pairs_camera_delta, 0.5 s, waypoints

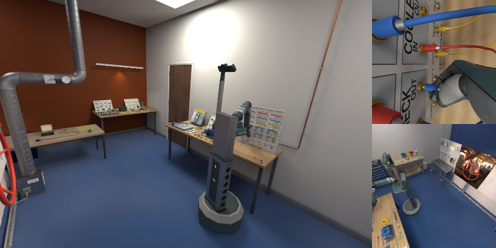R 914 159 2310, 18 6 98, 32 94 -12, 0, tips 11 44 121, 17 51 123, 7 45 62. Base. Camera 1711, 5 -96 -28

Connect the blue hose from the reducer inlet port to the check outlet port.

position x=+6 y=-3 z=+4 rotation rx=+0.1 ry=+0.0 rz=-0.1 thumb thumb_x=+8 thumb_y=+21 thumb_z=-10 index index_x=+5 index_y=-23 index_z=-13 middle middle_x=+0 middle_y=+0 middle_z=+1 | base forward=+0 left=+0 turn_left=+0.0
